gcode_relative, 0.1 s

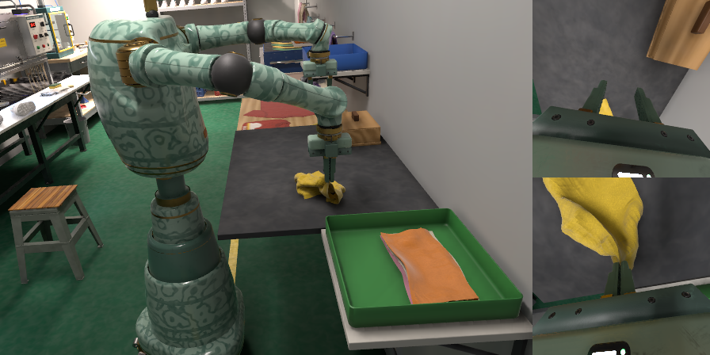R 521 -299 85, -1 0 -100, 100 0 -1, 2. L 549 90 215, 0 0 -100, 100 0 0, 50. Base. Camera 365 -1355 583, -2 91 -42, 100 -1 -7

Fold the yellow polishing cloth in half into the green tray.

T1 G91 G1 X-0.2 Y-9.9 Z-9.5 A0.0 B0.0 C0.0 S0.0
